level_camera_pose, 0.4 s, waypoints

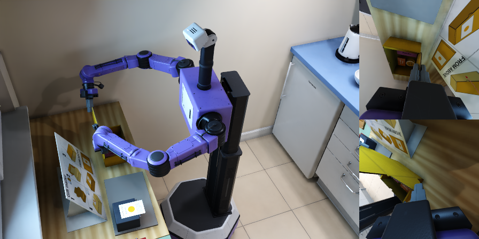R -472 1449 1597, 6 81 -59, -84 36 40, 0. L -352 1454 1295, -14 91 38, -93 0 -36, 7. Base. Camera 1629, 2 69 73, 100 -3 0
R382862649506581441416536540000 L412863574486591538407500464007 B500500500

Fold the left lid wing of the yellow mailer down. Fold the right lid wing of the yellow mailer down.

R384862649507581441419539544000 L413863574480591536412500452000
